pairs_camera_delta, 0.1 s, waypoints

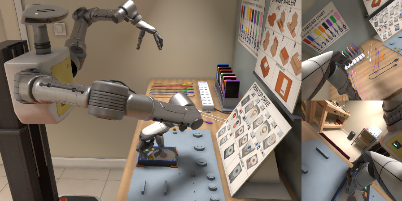R 1 213 1086, -1 92 39, -100 1 -6, 12, tips 16 31 122, 18 71 124, 7 47 79, -11 44 71. L -10 -291 1566, 3 92 38, -100 -1 9, 104, tips 9 10 133, 25 -112 135, 6 -113 135, -11 -113 131. Base. Camera 662, -2 -92 -38

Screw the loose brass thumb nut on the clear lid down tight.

R: position x=-1 y=+1 z=-1 rotation rx=-1.5 ry=-27.4 rz=-11.5 grip=+1 thumb thumb_x=+0 thumb_y=+0 thumb_z=+0 index index_x=+0 index_y=+0 index_z=+0 middle middle_x=+0 middle_y=+0 middle_z=+0 ring ring_x=+0 ring_y=+0 ring_z=+0 | L: position x=+0 y=+0 z=+0 rotation rx=+0.0 ry=+0.0 rz=+0.1 | base forward=+0 left=+0 turn_left=+0.0
